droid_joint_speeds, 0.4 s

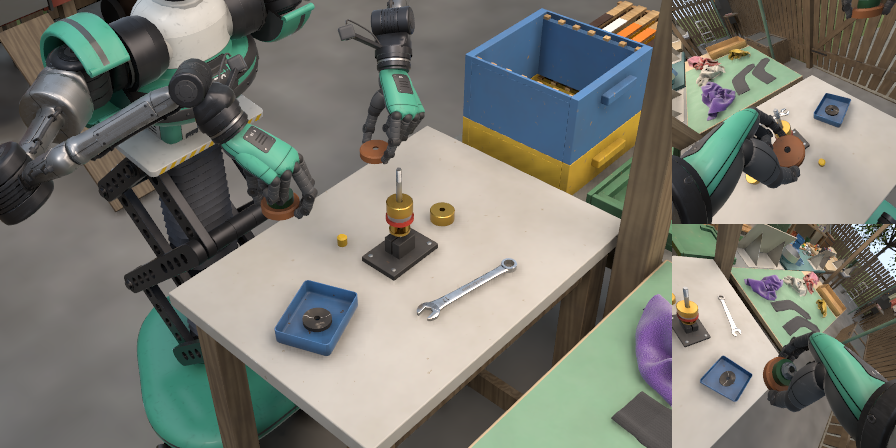R joints 91 57 -57 108 -99 84 -157, 517 -188 1116, -1 0 -100, 90 43 0, 50, tips 15 13 125, 24 78 125, 6 78 126, -10 43 56, -22 42 51. L joints 119 75 -110 133 84 -45 54, 420 114 1007, -12 -41 -90, -96 29 0, 34, tips 15 -13 124, 15 -78 125, 7 -45 63, -10 -41 57, -21 -41 52. Torso joints 242. Base. Camera 1348 -825 1941, -57 51 -64, 70 71 -6

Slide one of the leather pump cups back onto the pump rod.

[0.01, 0.00, 0.00, 0.00, 0.00, 0.01, 0.00, 0.63, 0.000, 0.000, 0.000, 0.000, 0.000, 0.000, 0.000, 0.000, 0.000, 0.000, 0.000, 0.000, 0.000, 0.000, 0.000, 0.18, -0.50, 0.05, -0.47, 0.11, -0.08, 0.28, 0.81, 0.000, 0.000, 0.000, 0.000, 0.000, 0.000, 0.000, 0.000, 0.000, 0.000, 0.000, 0.000, -0.002, -0.004, -0.003, -0.004, 0.000, 0.000, 0.000]
